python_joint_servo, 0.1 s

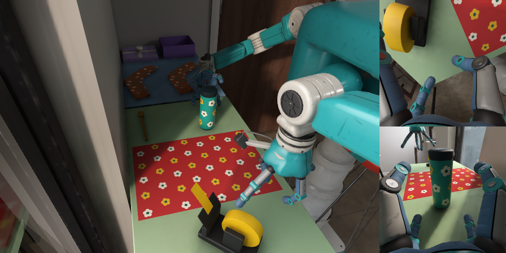R joints -7 60 -10 107 151 -54 36, 364 -286 87, 31 95 -2, 66 -24 -71, 120, tips 0 -67 123, 66 0 124, 0 66 124, -66 0 124. L joints 89 59 -80 123 -84 81 4, 372 176 124, 0 -1 -100, 21 -98 1, 41, tips 0 27 123, 96 0 108, 0 -27 123, -96 0 108. Torso joints 432. Camera 629 428 528, -21 -76 -62, -96 27 1
right.servo_j([-0.119, 1.056, -0.181, 1.864, 2.628, -0.945, 0.632])
right.gripper.move(0.120)
right.move_thumb(0.000, -0.067, 0.123)
right.move_index(0.066, 0.000, 0.124)
right.move_middle(0.000, 0.066, 0.124)
right.move_ring(-0.066, 0.000, 0.124)
left.servo_j([1.557, 1.032, -1.388, 2.140, -1.464, 1.415, 0.064])
left.gripper.move(0.041)
left.move_thumb(0.000, 0.027, 0.123)
left.move_index(0.096, 0.000, 0.108)
left.move_middle(0.000, -0.027, 0.123)
left.move_ring(-0.096, 0.000, 0.108)
torso.move(0.432)

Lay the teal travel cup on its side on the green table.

right.servo_j([-0.112, 1.031, -0.179, 1.874, 2.591, -0.934, 0.659])
right.gripper.move(0.113)
right.move_thumb(0.000, -0.061, 0.123)
right.move_index(0.060, 0.000, 0.124)
right.move_middle(0.000, 0.060, 0.124)
right.move_ring(-0.060, 0.000, 0.124)
left.servo_j([1.555, 1.031, -1.389, 2.140, -1.466, 1.414, 0.063])
left.move_thumb(0.000, 0.028, 0.123)
left.move_index(0.096, 0.000, 0.109)
left.move_middle(0.000, -0.028, 0.123)
